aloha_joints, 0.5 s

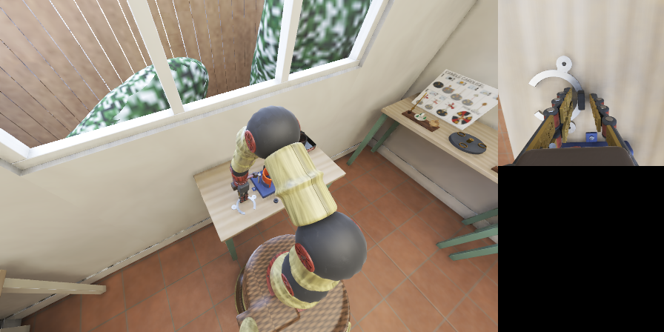R joints -4 7 51 98 -1 23 -93, 478 29 30, 1 -1 -100, 99 12 1, 31. Torso joints 257. Camera 46 164 920, 55 -23 -80, -38 -93 0
[-0.067, 0.125, 0.891, 1.717, -0.014, 0.396, -1.616, 0.24, 0.257]

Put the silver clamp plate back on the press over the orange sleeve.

[-0.060, 0.126, 0.893, 1.717, 0.005, 0.392, -1.640, 0.00, 0.257]
